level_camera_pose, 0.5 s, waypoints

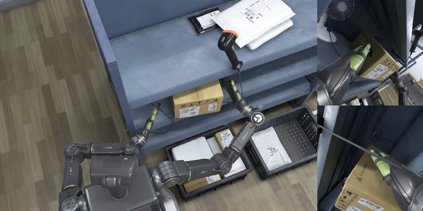R 249 1454 819, -98 -20 8, 9 -5 100, 28, tips 55 104 74, 27 143 97, 5 152 104, -17 145 97, -40 122 85. L -30 1478 675, 98 4 18, 17 11 -98, 29, tips 56 -104 74, 27 -144 97, 4 -152 103, -18 -145 97, -40 -123 85. Camera 2211, -4 89 46, 100 5 0
R562864455402480508509495600028t500500500i500500500m500500500r500500500l500500500 L492869419598504518517511402029t500500500i500500500m500500500r500500500l500500500

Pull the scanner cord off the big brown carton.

R572863429402478505507491599029m500502498 L490870401599504490490511401030i500501501r500501501
